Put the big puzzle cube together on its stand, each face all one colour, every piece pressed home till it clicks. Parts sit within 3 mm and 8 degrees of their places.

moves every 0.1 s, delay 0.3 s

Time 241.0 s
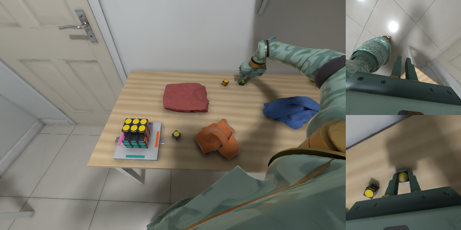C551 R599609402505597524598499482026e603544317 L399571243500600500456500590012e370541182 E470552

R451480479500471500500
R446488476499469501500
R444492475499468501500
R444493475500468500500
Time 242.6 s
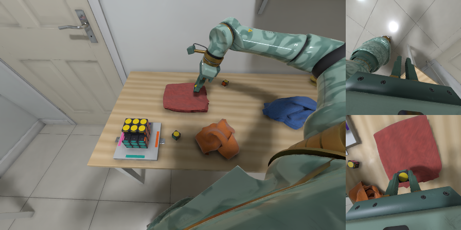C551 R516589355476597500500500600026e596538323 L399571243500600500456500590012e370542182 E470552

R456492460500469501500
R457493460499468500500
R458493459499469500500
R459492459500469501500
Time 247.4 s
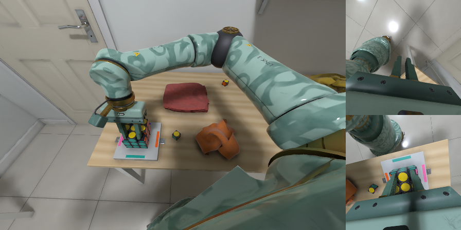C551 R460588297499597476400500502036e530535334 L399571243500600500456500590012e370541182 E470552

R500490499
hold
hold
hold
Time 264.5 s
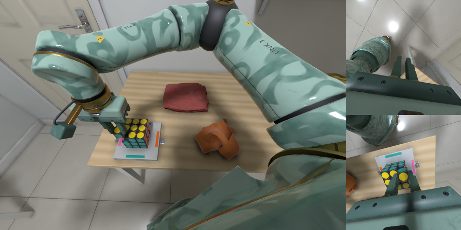C551 R452582296500600500400500502026e518522328 L399571243500600500456500590012e370541182 E470552

R503510502
R503508501
R502506501
R501503501
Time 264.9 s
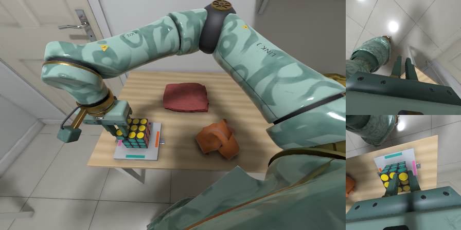C551 R453587296500600500400500502026e519525329 L399571243500600500456500590012e370541182 E470552

R500501500
hold
hold
R501499500500500500510
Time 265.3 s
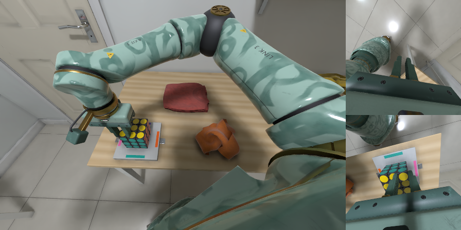C551 R453589297500600500400500502026e519526329 L399571243500600500456500590012e370541182 E470552

hold
hold
hold
R500499499
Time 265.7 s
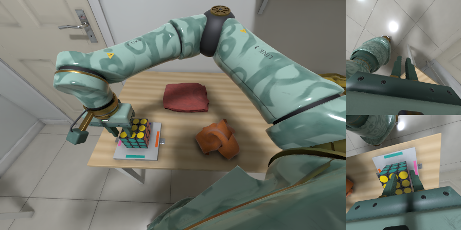C551 R454589297500600500400500502036e519526329 L399571243500600500456500590012e370541182 E470552

R498497499
R496495500
R488497500
R482500499
R488504500
R497507501
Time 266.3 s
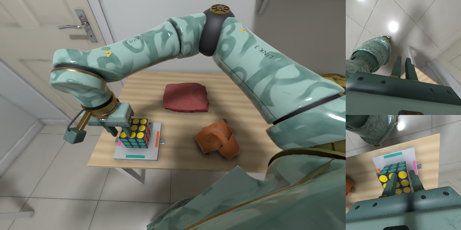C551 R452588297500600500400500502036e517525328 L399571243500600500456500590012e370541182 E470552

R501510501
R501514500e500512502
R501516500
R501518501
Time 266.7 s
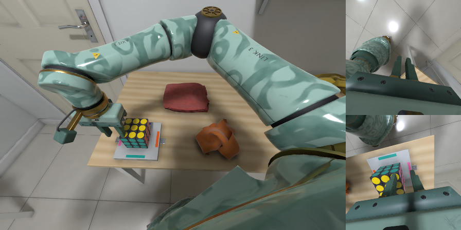C551 R447589297500600500400500502036e514526327 L399571243500600500456500590012e370541182 E470552

hold
R501515501
R501503500
R501488500
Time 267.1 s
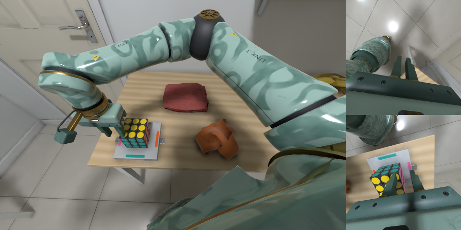C551 R447590298501600500400501502036e513527327 L399571244500600500456500590012e370542183 E470552

R500475500
R500470498
R501479499
R500491500
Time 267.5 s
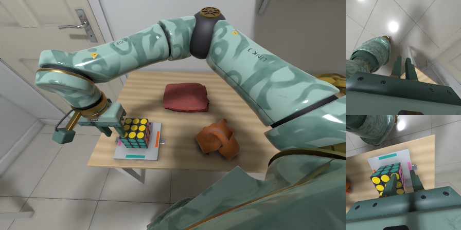C551 R448586297501600500400501502036e515523326 L399571243500600500456500590012e371541182 E470552

hold
hold
hold
R517498504500500500540
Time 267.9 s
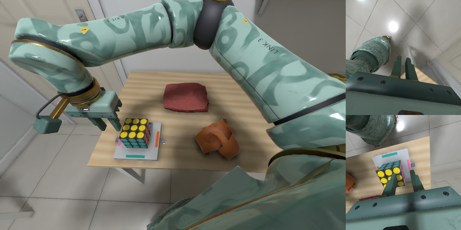C551 R447579297500600500400500502036e515520326 L399571243500600500456500590012e370541182 E470552

R534497510500500500540
R546496514500500500540
R552496515500500500534
R554495516
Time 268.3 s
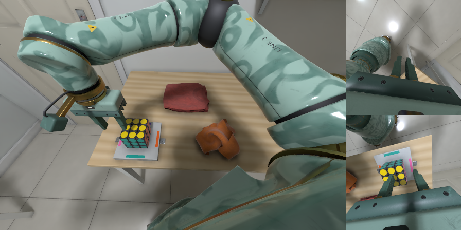C551 R455578299500600500400500502077e522520329 L399571243500600500456500590012e370541182 E470552

R554495516
R555496516
R555496516
R554495515501500499500
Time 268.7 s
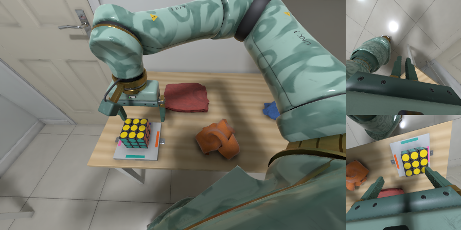C551 R477576307499600500400499502110e546519335 L399571243500600500456500590012e370541182 E470552

R554495516
R554495516
R554496516
R554496516
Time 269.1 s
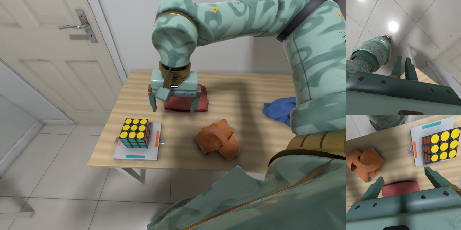C551 R501574315499600500400499502110e573519332 L399571243500600500456500590012e370541182 E470552

R552495515
R541496511
R528498508
R515499504
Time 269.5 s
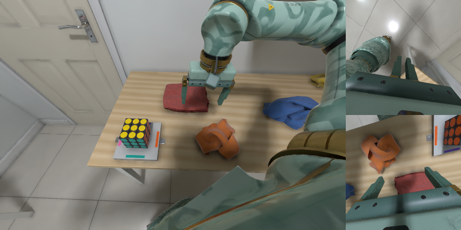C551 R526572323499600500400499502110e598525320 L399571243500600500456500590012e370541182 E470552

hold
hold
hold
hold
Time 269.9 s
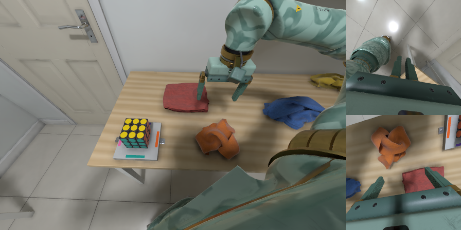C551 R532572324499600500400499502110e604528316 L399571243500600500456500590012e370541182 E470552

hold
hold
hold
hold
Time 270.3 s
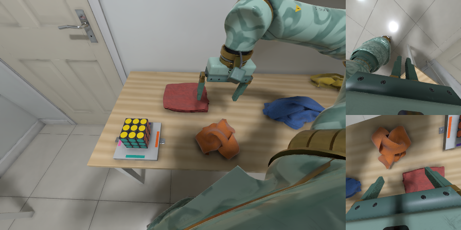C551 R532572324500600500400500502110e604528316 L399571243500600500456500590012e370541182 E470552

hold
hold
hold
hold
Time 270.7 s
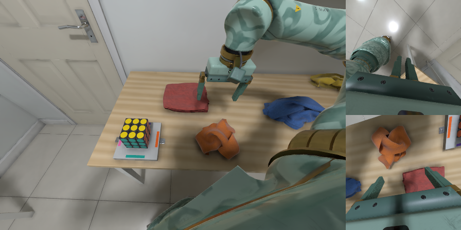C551 R532572325500600500400500502110e604528316 L399571243500600500456500590012e370541182 E470552

done
